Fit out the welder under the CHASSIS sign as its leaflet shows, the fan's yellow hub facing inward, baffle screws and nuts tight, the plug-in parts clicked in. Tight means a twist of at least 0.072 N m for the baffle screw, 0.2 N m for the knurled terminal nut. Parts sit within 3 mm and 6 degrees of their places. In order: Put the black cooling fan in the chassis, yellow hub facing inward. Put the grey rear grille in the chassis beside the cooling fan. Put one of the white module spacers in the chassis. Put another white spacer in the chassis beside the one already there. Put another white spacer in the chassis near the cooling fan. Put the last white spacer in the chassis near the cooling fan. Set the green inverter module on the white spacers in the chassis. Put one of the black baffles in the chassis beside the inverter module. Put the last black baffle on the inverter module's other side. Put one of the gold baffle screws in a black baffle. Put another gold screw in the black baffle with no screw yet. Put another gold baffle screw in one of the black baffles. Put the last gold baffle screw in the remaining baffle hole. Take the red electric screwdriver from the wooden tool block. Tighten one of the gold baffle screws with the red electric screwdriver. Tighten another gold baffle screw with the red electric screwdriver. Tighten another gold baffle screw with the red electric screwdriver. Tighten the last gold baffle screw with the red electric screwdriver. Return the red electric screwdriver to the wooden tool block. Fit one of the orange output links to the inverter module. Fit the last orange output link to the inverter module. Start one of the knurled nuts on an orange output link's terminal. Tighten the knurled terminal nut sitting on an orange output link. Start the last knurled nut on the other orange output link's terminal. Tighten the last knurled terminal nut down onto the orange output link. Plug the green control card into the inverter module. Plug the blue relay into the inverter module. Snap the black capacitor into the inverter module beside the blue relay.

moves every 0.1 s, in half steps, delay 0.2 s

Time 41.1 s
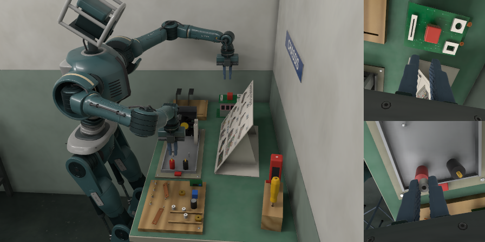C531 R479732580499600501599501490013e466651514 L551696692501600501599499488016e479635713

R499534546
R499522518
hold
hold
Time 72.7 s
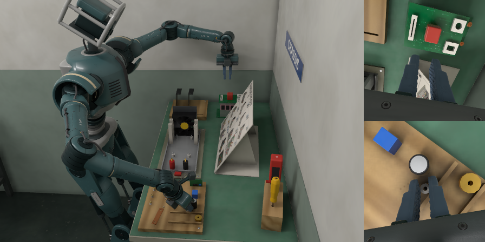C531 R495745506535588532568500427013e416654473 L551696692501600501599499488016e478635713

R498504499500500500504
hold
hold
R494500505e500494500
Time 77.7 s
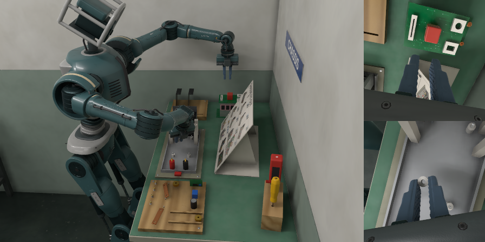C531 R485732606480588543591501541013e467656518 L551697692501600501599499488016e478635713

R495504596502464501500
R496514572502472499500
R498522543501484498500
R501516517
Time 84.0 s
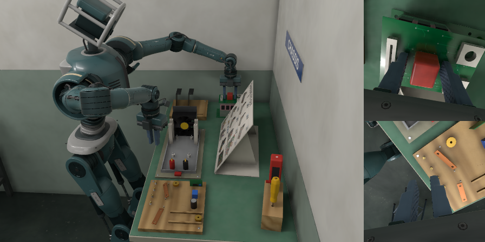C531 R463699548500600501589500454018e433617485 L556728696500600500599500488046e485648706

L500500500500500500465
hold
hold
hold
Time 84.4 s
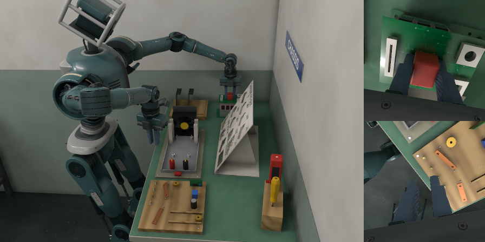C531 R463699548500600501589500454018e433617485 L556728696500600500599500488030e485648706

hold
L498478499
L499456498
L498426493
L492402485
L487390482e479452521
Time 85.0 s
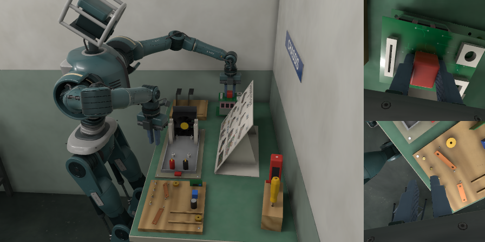C531 R464699549500600501589500454018e433617485 L555721696499600500599501488030e484645708

L483386478e480454519
L482388476e483460514
L484388477e485464510
L484390477e488464505
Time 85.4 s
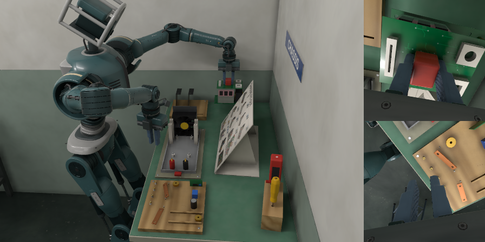C531 R464699548500600501589500454018e433617485 L552698692499600500599501488030e480636712

L484390477e489462501
L482388476e490460497
L482390476
L479394471
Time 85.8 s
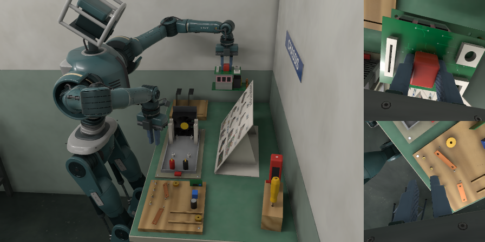C531 R464699548500600501589500454018e433617485 L548676687499600500599501488030e478628712

L471406462501502498500
L454438443501510498500
L440474426500520500500
L434500418498536499500
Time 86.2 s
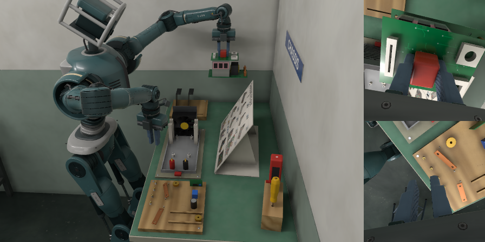C531 R464699548500600501589500454018e433617485 L542658679500600501599500485030e476622711

L434514418498550499500e491500508
L436526421500556500500e498498501
L436532421499558502500
L438536421499558502500
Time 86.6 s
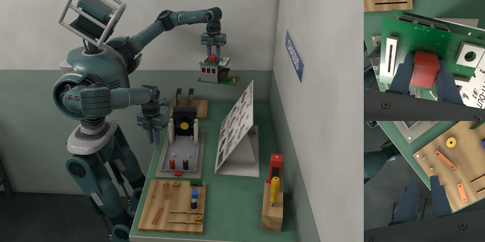C531 R463699548500600501589500454018e433617485 L528662661500600500589500454030e475622713

L437536423500556500500
L437536423500556500500
L438536421498556501500e522496475
L437536423498556501500e526494468
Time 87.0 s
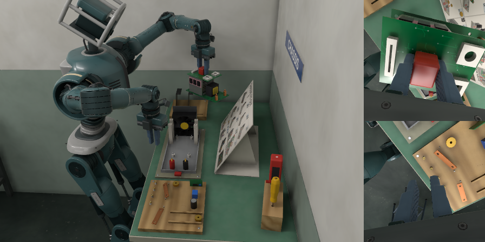C531 R463699548500600501589500454018e433617485 L514671645500600501561501421030e478624710

L437536423500556500500e533496460
L437536423500556500500e537500450
L439540424500554500500e537498444
L442548429499552502500e538504440
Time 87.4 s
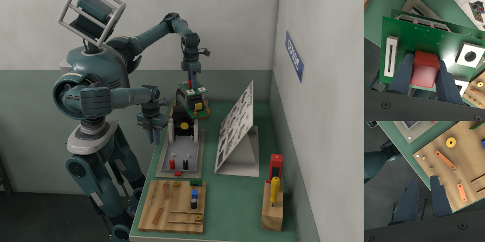C531 R463699548500600501589500454018e433617485 L501680628500600501524500403030e485623701

L450552437499546502500e536512442
L466550459498530501500e525516457
L483544480500514500500
R499498502 L495524494500504500500
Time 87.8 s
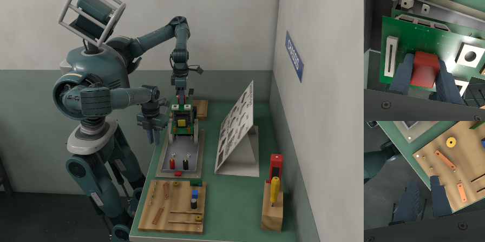C531 R463699548500600501589500454018e433617485 L491692615500600500491500400030e492625690

L498504499
hold
hold
L504508501
L508524502
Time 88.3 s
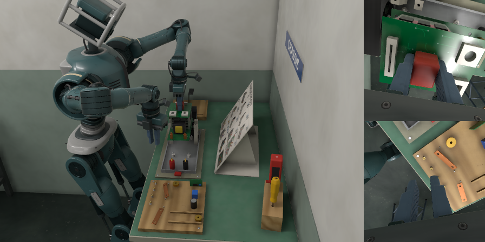C531 R463699549500600501589500454018e433617485 L490696614500600500489500401030e493627688

L506540502
L502548501
L498552499
L499550502
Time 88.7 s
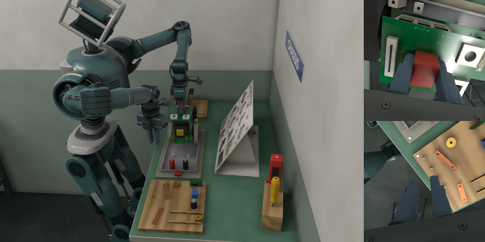C531 R464699549500600501589500454018e433617485 L492703615500600500489500401030e495632688

L500544500e506520487
L498534499e505514491
L498514499e502508494
Le501500498
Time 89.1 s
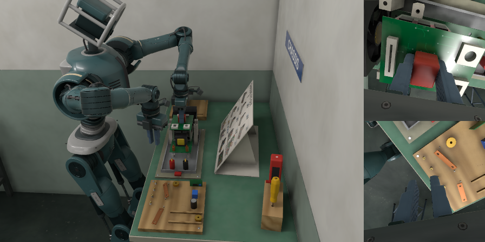C531 R464699549500600501589500454018e433617485 L492715615500600500489500401030e496637686

L500492500
hold
L498494499
L498498499
L498504499502500501500
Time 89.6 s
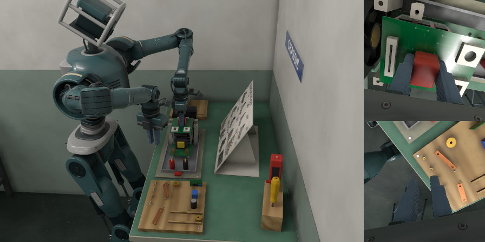C531 R463699549500600501589500454018e433617485 L492717615500600500489500401030e496638686

L498508499
L500510500
L500510500
L498506499
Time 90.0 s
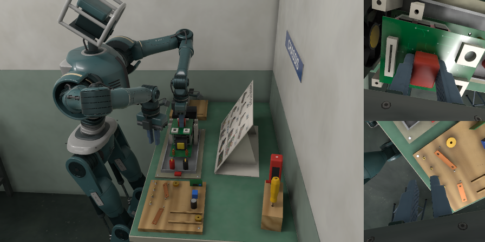C531 R463699548500600501589500454018e433617485 L491719615500600501489501401030e497639685

L498500499
hold
hold
L500502500500500500516
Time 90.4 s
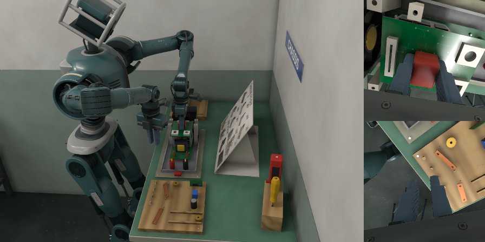C531 R463699549500600501589500454018e433617485 L491721615500600501489501401030e497640684

hold
hold
hold
hold
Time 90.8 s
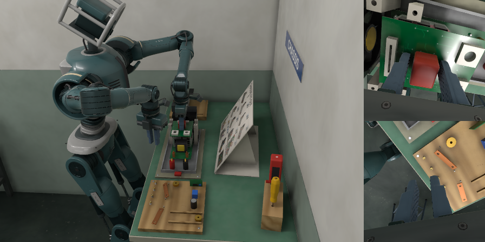C531 R463699548500600501589500454018e433617485 L492721615500600501489501401046e497640684

hold
L498486501
L498460499
L500442500
L502440501e492462506
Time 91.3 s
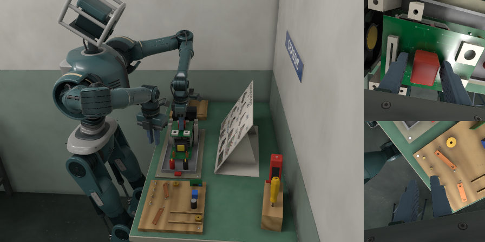C531 R463699549500600501589500454018e433617485 L491718615500600501489501401046e496638685

L500456500
L500478500
hold
hold
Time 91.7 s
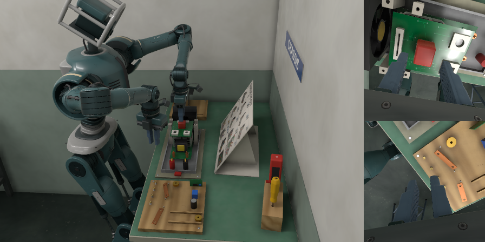C531 R463699548500600501589500454018e433617485 L491708615500600501489501401046e495633687

hold
B499498504
B495494516
B489488533
B483482549
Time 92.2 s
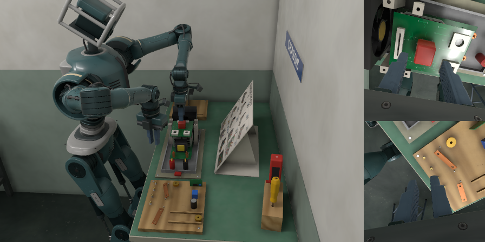C531 R464699549500600501589500455018e434617485 L491709615500600501490501401046e493633688

B480477560
B478474566
B478473568
B480476563
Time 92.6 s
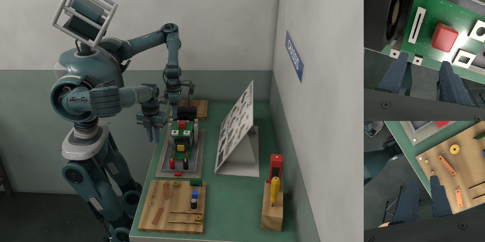C531 R463699553500600501595500469018e444617485 L479708623500600501505501400046e468633695

B483480554
B486485541
B491490526
hold
